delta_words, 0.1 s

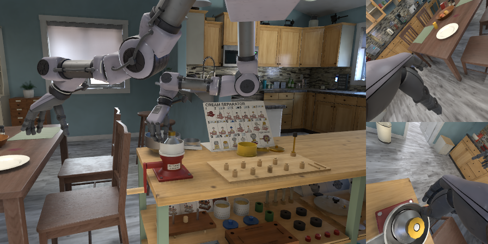R -84 267 1022, 11 99 12, -57 16 -81, 13, tips 15 32 125, 22 60 126, 5 61 125, -11 40 66, -27 38 60. L -442 195 830, 0 100 0, 97 0 -22, 96, tips 15 12 123, 26 -105 124, 5 -106 125, -16 -106 122, -40 -102 103. Base. Camera 1241, 0 19 98, 100 0 0

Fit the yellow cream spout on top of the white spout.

R up 4 close 1t500500500i500500500m500500500r500500500l500500500 L right 0 B500500500
